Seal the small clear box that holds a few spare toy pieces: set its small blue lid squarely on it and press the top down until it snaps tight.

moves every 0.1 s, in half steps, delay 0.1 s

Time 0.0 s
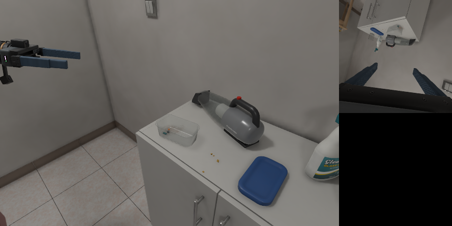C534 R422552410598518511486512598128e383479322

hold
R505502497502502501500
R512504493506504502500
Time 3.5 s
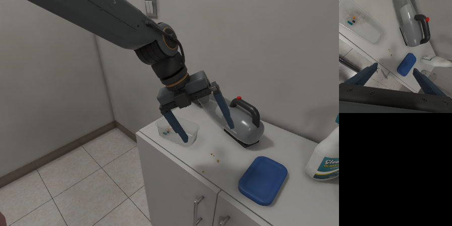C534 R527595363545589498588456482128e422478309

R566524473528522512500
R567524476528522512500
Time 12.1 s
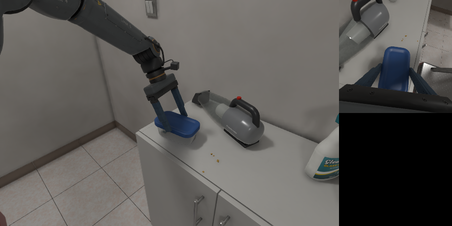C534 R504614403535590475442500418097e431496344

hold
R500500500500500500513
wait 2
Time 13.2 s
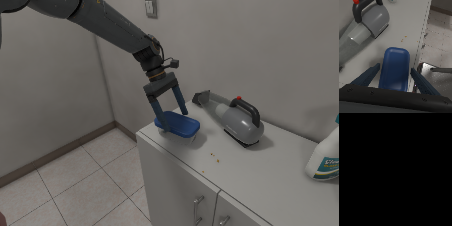C534 R504612403535590476443500418110e431496344

R500478500
hold
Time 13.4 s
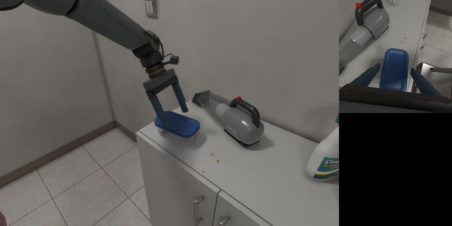C534 R504609404535590476443500418110e430495343

R501498498
hold
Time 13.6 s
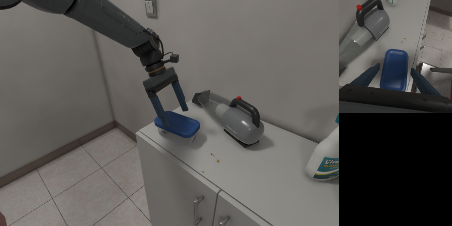C534 R504608403535590476443500418110e430494343

hold
R500500500500500500460
R500500500500500500460
R500500500500500500460
hold
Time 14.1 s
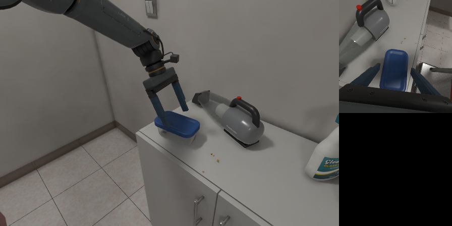C534 R504608403535590476443500418110e430494343

R498500499500500500460
R498500499500500500460
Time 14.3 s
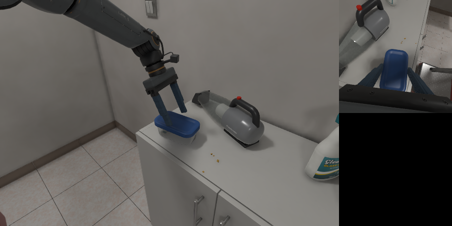C534 R504608403535590476443500418076e430494343

hold
hold
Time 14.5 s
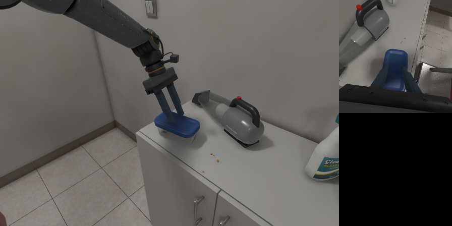C534 R504608403535590476443500418038e430494342

R502504499
R507512496
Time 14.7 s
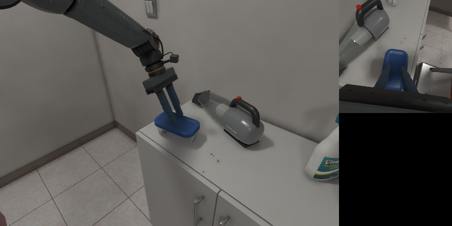C534 R504608403535590476443500418036e430494342

R510522495
R505524495
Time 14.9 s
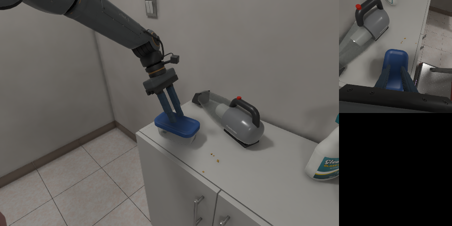C534 R504610403535590476443500418036e430494343

R502526499
R500528500
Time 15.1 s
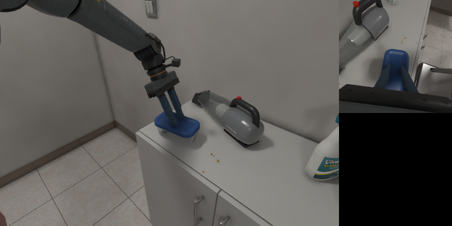C534 R505612402535590476443500418036e431495343

R500538500
R500546500
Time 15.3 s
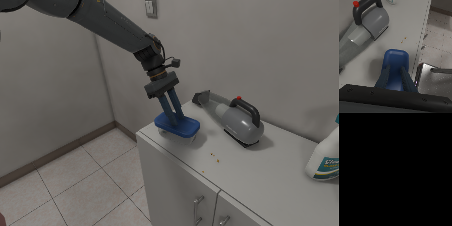C534 R505612402536590476443501418036e431495344

R501550498
hold
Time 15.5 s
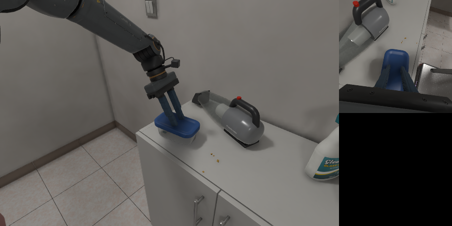C534 R505612402536590475443500418036e431496344

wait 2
R500544500
R500534500
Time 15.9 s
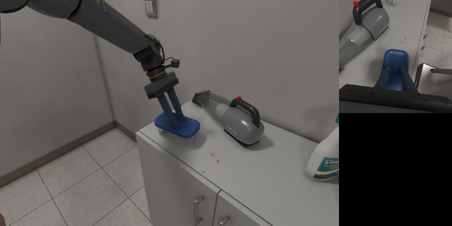C534 R505612402536590475443500418036e431496344

R500518500
R500500500
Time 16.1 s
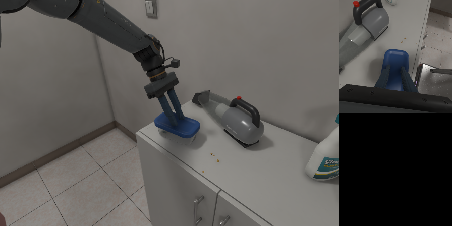C534 R505612402536590475443500418036e431496344

R500486500
R500476500
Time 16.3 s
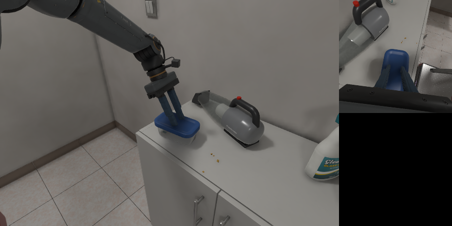C534 R505612402535590475443500418036e431495344

R502476501
hold
